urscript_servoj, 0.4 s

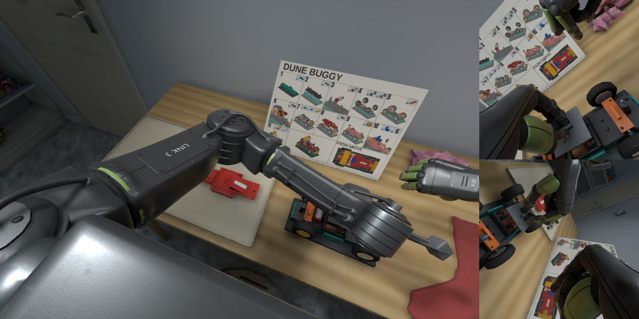R joints 40 68 -45 100 114 -55 -90, 475 -270 160, 43 17 -89, -7 99 16, 0, tips 21 44 80, 17 48 124, 6 43 75, -10 40 66, -22 39 60. L joints 70 -8 -96 99 33 -101 103, 367 -149 113, 2 1 -100, -100 3 -2, 2, tips 15 -39 125, 24 -56 126, 7 -56 125, -10 -43 57, -22 -42 52. Torso joints 445. Base. Head 22 55. Camera 90 23 624, 53 22 -82, 38 -93 0
servoj([0.7007, 1.1848, -0.7900, 1.7393, 1.9871, -0.9541, -1.5642]) # right
rq_move(255) # right
set_thumb([0.021, 0.044, 0.080]) # right
set_index([0.017, 0.048, 0.124]) # right
set_middle([0.006, 0.043, 0.075]) # right
set_ring([-0.010, 0.040, 0.066]) # right
set_little([-0.022, 0.039, 0.060]) # right
servoj([1.2228, -0.1477, -1.6842, 1.7250, 0.5770, -1.7592, 1.8010]) # left
rq_move(250) # left
set_thumb([0.015, -0.039, 0.125]) # left
set_index([0.024, -0.056, 0.126]) # left
set_middle([0.007, -0.056, 0.125]) # left
set_ring([-0.010, -0.043, 0.057]) # left
set_little([-0.022, -0.042, 0.052]) # left
set_torso([0.445])
set_base([0.000, 0.000, 0.0000])
set_head([0.3884, 0.9547])

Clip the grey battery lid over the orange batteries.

servoj([0.6996, 1.1847, -0.7897, 1.7379, 1.9885, -0.9538, -1.5663]) # right
set_thumb([0.021, 0.045, 0.080]) # right
set_index([0.017, 0.047, 0.125]) # right
set_middle([0.006, 0.044, 0.075]) # right
servoj([1.2033, -0.1474, -1.6833, 1.7204, 0.5526, -1.7572, 1.7942]) # left
rq_move(254) # left
set_thumb([0.016, -0.047, 0.122]) # left
set_index([0.023, -0.050, 0.124]) # left
set_middle([0.006, -0.052, 0.124]) # left
set_base([0.000, 0.000, 0.0002])
